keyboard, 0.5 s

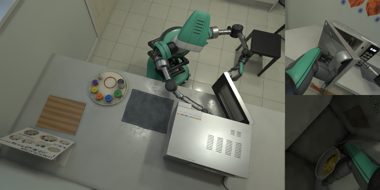R 496 1402 176, 57 20 -80, -82 4 -57, 96, tips 14 -13 122, 21 109 123, 4 102 126, -13 101 122, -28 101 104. L 666 1303 663, -82 49 -29, -32 3 95, 23, tips 16 -32 123, 21 -68 126, 4 -72 126, -13 -68 122, -28 -63 109. Base. Camera 1522, 0 93 36, 100 0 0

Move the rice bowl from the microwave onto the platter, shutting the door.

R> r34 w63 k3 q11 j3 x7 index 0 -2 0 ring 1 -2 0 L> x15
